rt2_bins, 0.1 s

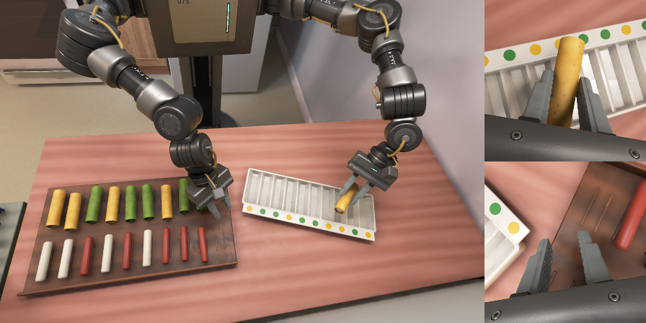R 729 -39 80, 41 28 -87, 55 -84 -1, 30. L 762 314 110, 37 -44 -82, -76 -65 0, 27. Base. Camera 932 -93 725, -46 19 -87, 21 97 10

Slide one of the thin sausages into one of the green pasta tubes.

0 133 119 128 127 128 107 186 135 144 130 128 128 148 201 128 128 128
